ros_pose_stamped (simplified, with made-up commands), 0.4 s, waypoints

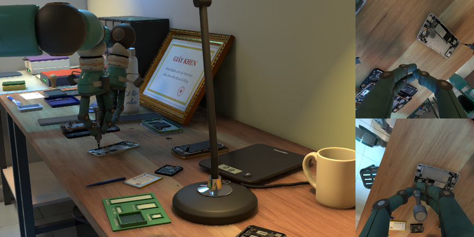R 504 -121 75, 0 0 -100, 85 53 0, 4, tips 0 -11 145, 12 9 146, -12 11 145. L 581 20 57, -28 -12 -95, -70 -65 29, 0, tips 0 4 144, 12 -4 146, -12 -5 146. Base. Camera 172 -1256 391, 43 87 -25, 90 -45 -2
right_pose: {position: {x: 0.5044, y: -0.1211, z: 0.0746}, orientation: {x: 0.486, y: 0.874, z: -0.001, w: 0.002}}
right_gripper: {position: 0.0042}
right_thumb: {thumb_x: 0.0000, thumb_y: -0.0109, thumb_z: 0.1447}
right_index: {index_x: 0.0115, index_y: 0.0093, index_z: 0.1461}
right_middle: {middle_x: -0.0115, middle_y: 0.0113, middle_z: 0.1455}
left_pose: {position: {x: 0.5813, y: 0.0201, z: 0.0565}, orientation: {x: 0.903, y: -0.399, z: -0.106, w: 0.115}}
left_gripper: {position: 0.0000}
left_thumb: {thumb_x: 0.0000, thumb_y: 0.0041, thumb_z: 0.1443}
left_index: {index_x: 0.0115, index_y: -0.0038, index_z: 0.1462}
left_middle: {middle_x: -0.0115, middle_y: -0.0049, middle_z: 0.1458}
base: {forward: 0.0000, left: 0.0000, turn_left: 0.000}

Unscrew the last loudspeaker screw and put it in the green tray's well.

right_pose: {position: {x: 0.5067, y: -0.1195, z: 0.0743}, orientation: {x: 0.803, y: 0.595, z: -0.002, w: 0.001}}
right_gripper: {position: 0.0000}
right_thumb: {thumb_x: 0.0000, thumb_y: 0.0092, thumb_z: 0.1337}
right_index: {index_x: 0.0115, index_y: -0.0037, index_z: 0.1401}
right_middle: {middle_x: -0.0115, middle_y: -0.0077, middle_z: 0.1364}
left_pose: {position: {x: 0.5813, y: 0.0201, z: 0.0564}, orientation: {x: 0.903, y: -0.399, z: -0.106, w: 0.115}}
left_thumb: {thumb_x: 0.0000, thumb_y: 0.0025, thumb_z: 0.1444}
left_index: {index_x: 0.0115, index_y: -0.0016, index_z: 0.1460}
left_middle: {middle_x: -0.0115, middle_y: -0.0041, middle_z: 0.1455}
base: {forward: 0.0002, left: 0.0000, turn_left: 0.000}
